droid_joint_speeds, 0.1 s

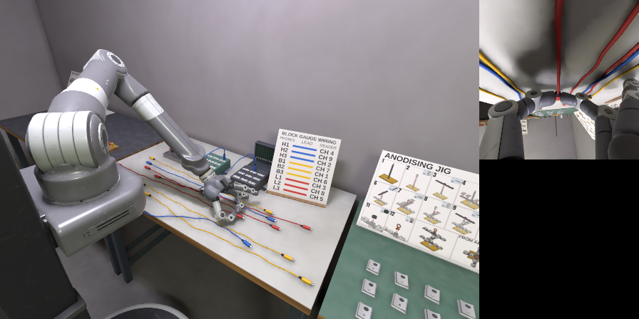R joints -55 75 -45 123 32 6 -6, 491 -118 17, 18 -65 -74, 98 12 13, 5, tips 0 -17 158, 30 118 163, 0 11 161, -30 117 163. Torso joints 849. Camera -100 -551 667, 70 52 -49, 61 -79 4

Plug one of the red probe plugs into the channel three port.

[-0.08, -0.29, -0.42, -0.21, -0.33, 1.03, -0.15, 1.00, 0.000, 0.015, -0.008, 0.000, 0.000, 0.000, 0.000, -0.011, -0.004, 0.000, -0.034, 0.025, -0.001]
